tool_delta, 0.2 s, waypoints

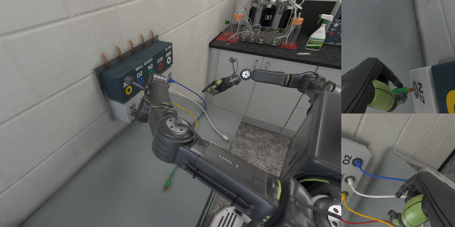R 177 564 824, -84 18 -51, -32 58 75, 17, tips 15 25 124, 15 69 125, 6 44 74, -10 40 66, -21 39 60. L -166 534 602, -30 71 64, 29 -57 77, 4, tips 15 -32 125, 16 -57 126, 7 -45 62, -10 -43 56, -22 -42 51. Base. Camera 694, -3 66 75, 100 4 0

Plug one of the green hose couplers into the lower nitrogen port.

R500500500500500500501t500500500i500500500m500499500r500500500l500500500 L500499500500500500496t502482495i503516494m500500500r500500500l501501501 B500500500
